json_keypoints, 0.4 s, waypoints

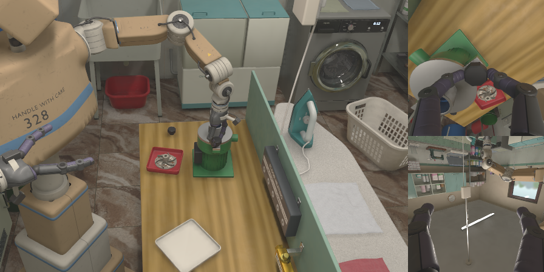R 363 -211 619, 23 97 -7, -97 24 4, 126, tips 0 -74 146, 0 74 147. L 434 436 204, 0 0 -100, -11 -99 0, 31, tips 0 24 146, 0 -24 146. Base. Camera 926 -704 1226, -34 70 -63, 88 47 5
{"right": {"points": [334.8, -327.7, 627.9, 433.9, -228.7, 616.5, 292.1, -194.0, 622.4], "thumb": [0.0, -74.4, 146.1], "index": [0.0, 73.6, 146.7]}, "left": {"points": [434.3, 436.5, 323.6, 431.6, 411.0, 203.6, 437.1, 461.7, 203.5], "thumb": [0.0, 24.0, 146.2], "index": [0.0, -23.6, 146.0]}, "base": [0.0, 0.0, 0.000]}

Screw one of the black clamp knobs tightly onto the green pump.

{"right": {"points": [335.4, -327.6, 627.7, 434.4, -228.6, 616.4, 292.6, -193.9, 622.2]}, "left": {"points": [434.3, 436.6, 323.2, 430.9, 405.6, 203.3, 437.6, 467.0, 203.2], "thumb": [0.0, 29.2, 146.1], "index": [0.0, -28.7, 146.0]}}
